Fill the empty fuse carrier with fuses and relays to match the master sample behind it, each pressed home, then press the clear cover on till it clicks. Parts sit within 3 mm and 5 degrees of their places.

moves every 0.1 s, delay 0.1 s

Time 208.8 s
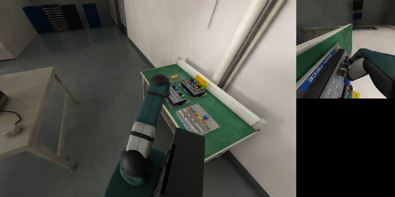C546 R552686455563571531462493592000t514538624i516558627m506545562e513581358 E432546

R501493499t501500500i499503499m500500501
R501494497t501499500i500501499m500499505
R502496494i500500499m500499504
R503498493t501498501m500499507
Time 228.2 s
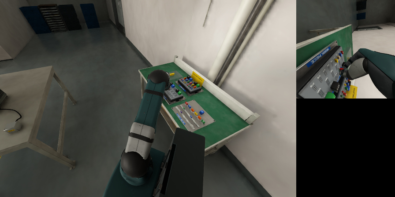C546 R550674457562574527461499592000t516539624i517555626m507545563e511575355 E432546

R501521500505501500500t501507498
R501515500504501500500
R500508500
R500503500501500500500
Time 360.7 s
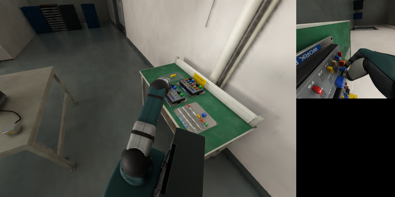C546 R556682472563570532461494592000t516538624i516556625m506545563e514592362 E432546

R500502500
R501503500
R501504500
R501504500
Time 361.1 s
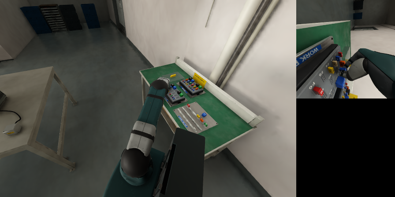C546 R556683472564570532461493592000t515538624i516556625m506545563e514593362 E432546

R501505500
hold
hold
hold
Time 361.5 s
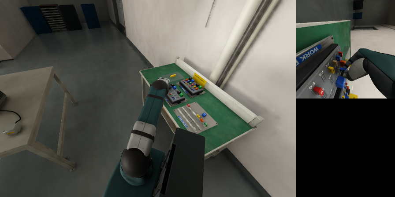C546 R556683472564570532461493592000t515538624i516556625m506545563e514593362 E432546

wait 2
R500502499
R500499500
R500498500
R500497500
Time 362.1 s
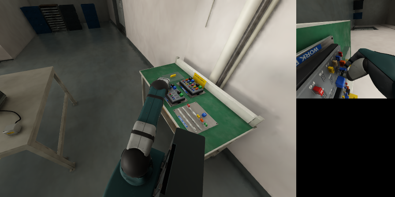C546 R556682472563570532461494592000t516538624i516556625m506545563e514592362 E432546

R500496500
R500497500
R500498500
hold
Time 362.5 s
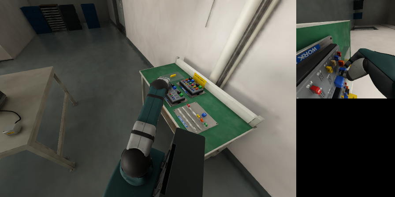C546 R556681472563570532461494592000t516538624i516556625m506545563e514592362 E432546

hold
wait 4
R500501499501501501500
R499502499502501501500t501518493i503481492
R498502499502501501500
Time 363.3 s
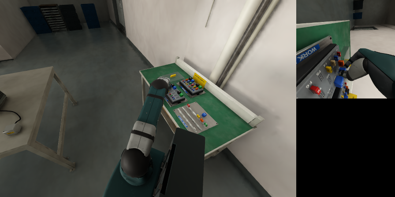C546 R556681472563571532462492592000t516538624i516556625m506545563e514592362 E432546

R498502499
R500502499
R500502499
R500502500
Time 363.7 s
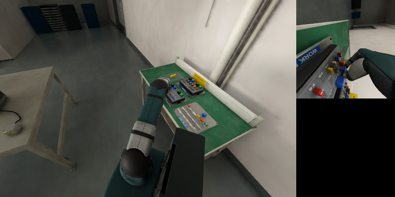C546 R555682471563571533462491592000t515538624i516556625m506545563e514592362 E432546

R500502500
R500503500
R500504500
R500504500
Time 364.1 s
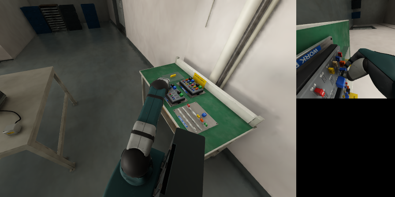C546 R556683472563570533462491592000t514538624i516556625m506545563e514592362 E432546

R501505499
hold
Rt504517494
hold
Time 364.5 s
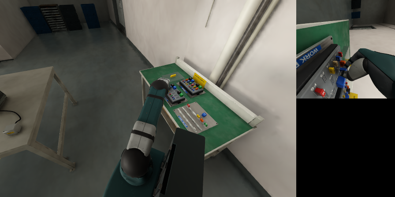C546 R556683472563570533462490592000t514538624i516556625m506545563e514593362 E432546

hold
hold
R500502500
R500499500
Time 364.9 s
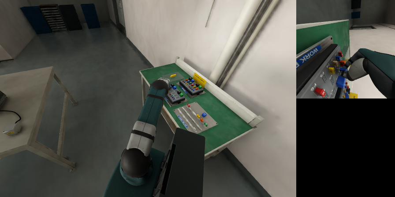C546 R556683472563570533462491592000t514538624i516556625m506545563e514593362 E432546

R500498500
R501497500
R501497500
R500497500
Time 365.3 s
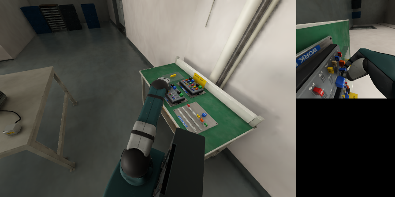C546 R556682472563571533462491592000t515537624i516555625m506545563e514592362 E432546

hold
hold
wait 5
R500499500500501501500
R500500500501501502500
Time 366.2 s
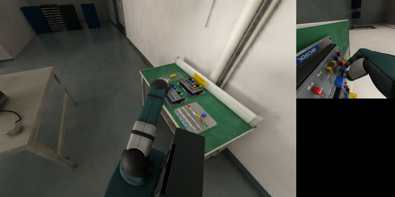C546 R556681472562571532463491592000t515537624i516555625m506545563e514591362 E432546

R501500500502502502500
R501501500502502503500
R501501500501502503500
R501500499501502503500
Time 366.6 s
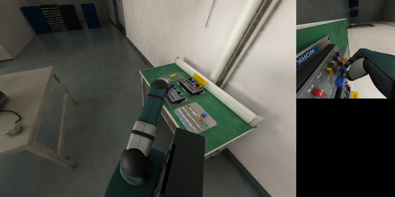C546 R556682472561573532466487593000t515537624i516555625m506545563e514592362 E432546

R501500499502502503500
hold
R500501500500501501500
hold
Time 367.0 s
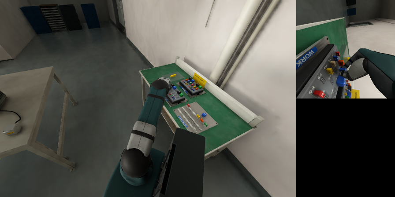C546 R556682471559574532469485594000t515537624i516555625m506545563e514592362 E432546

R501501500
R500501500501500500500
R500502500
R500502500500500500500
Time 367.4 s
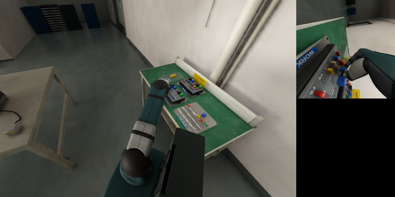C546 R556682472559574532469484594000t515537624i516555625m506545563e514592362 E432546

R500502500t504518493
R500503500
R500504500
hold
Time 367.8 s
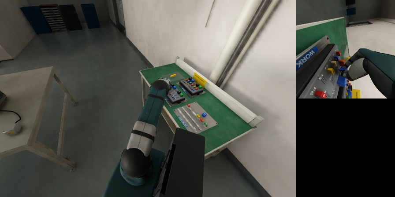C546 R557683472559574532469484594000t515538624i516556625m506545563e515593362 E432546

R499504499
hold
hold
R500504500
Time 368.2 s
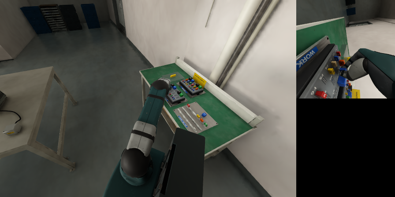C546 R557683472559574533469484594000t515538624i516556625m506545563e514593362 E432546

hold
hold
R500501500
R500499500
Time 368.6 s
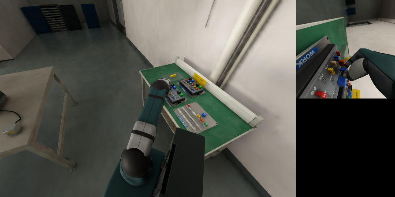C546 R557683472559574532469484594000t515538624i516556625m506545563e515593362 E432546

R500497500
R500496500
R500496500
hold
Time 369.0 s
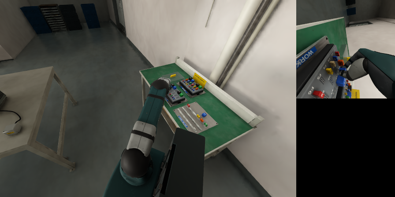C546 R557681472559574532469484594000t516538624i516556625m506545563e514592361 E432546

R500499500
hold
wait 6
R499501500498499499500
R498501500497498498500
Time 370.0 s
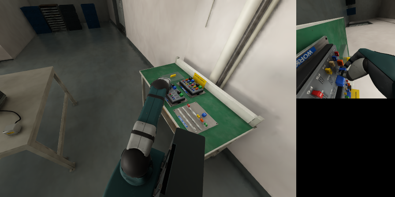C546 R556681472559574532468485594000t516538624i516556625m506545563e514592361 E432546

R498502500496498498500
R499501501497498498500
R499501501498499499500
R499500500498499499500
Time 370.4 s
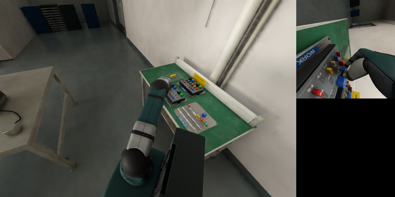C546 R556682472560574530465490593000t516538624i516556625m506545563e514592362 E432546

R499500500
R499501500
R500502500
R500502500
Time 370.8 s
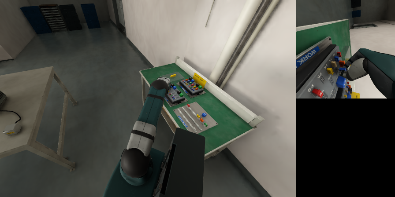C546 R556682472560574530465492593000t516538624i516556625m506545563e514592362 E432546

R500502500
R500503500
R500504500
R500505500
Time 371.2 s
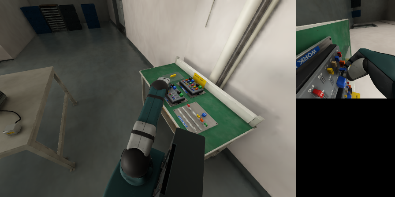C546 R556683472561574530465491593000t515538624i516556625m506545563e514593362 E432546

R501505500
hold
hold
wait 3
R500502500
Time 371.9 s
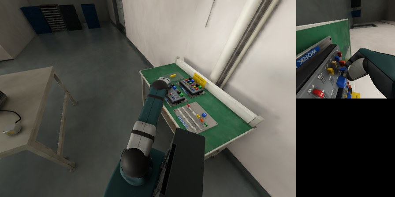C546 R556683472561574530465491593000t515538624i516556625m506545563e514593362 E432546

R500499500
R500498500
R500497500
R500496500
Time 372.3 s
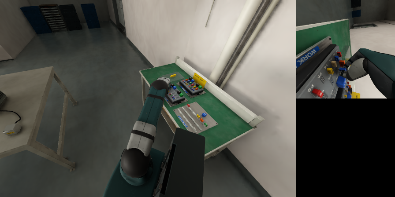C546 R556682472560574530465492593000t516538624i516556625m506545563e514592362 E432546

R500497500
hold
hold
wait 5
R500500499499499499500
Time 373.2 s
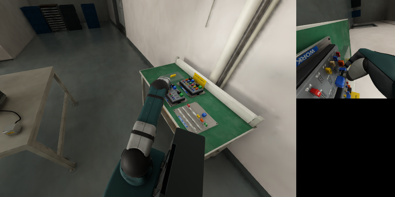C546 R556681472560574530465492593000t516538624i516556625m506545563e514592362 E432546

R499500499499499498500
R498501499498498497500
R498501498497497496500
R499501498498497497500
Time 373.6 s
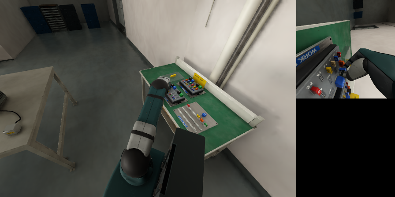C546 R555682471562572530461496592000t516538624i516556625m506545563e514591362 E432546

R499501499499498498500
R499501499499499499500
R499501499499499499500
hold
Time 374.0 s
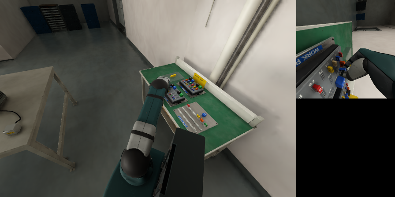C546 R555682471564571530459498591000t516538624i516556625m506545563e513591362 E432546

R500501500
R500502500
R501503500
R501503500
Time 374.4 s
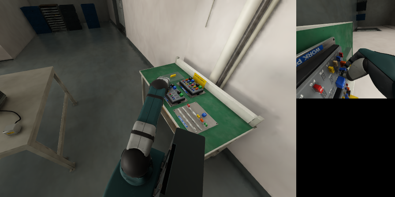C546 R555682471564571530459498591000t515538624i516556625m506545563e513592362 E432546

R501503499
R501504499
R502505500
hold
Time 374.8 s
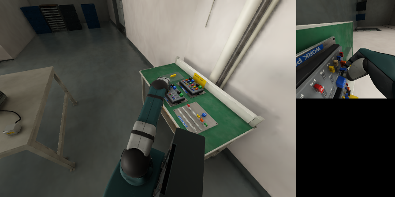C546 R556683471564571530459498591000t515538624i516556625m506545563e514592362 E432546

R501504499
hold
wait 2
R500502500
R500499500
